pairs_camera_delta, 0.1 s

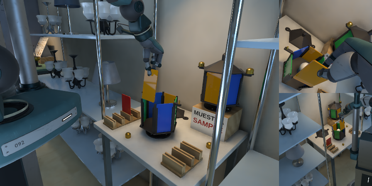R 44 -80 680, -8 95 30, 82 -10 56, 0, tips 15 41 124, 16 53 126, 6 45 63. Base. Camera 427, 0 -95 -32

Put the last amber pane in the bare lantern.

position x=+1 y=+13 z=+5 rotation rx=+0.1 ry=+0.4 rz=+0.3 thumb thumb_x=+2 thumb_y=+11 thumb_z=-3 index index_x=+2 index_y=-10 index_z=-4 middle middle_x=+0 middle_y=+0 middle_z=+0 | base forward=+0 left=+0 turn_left=+0.0
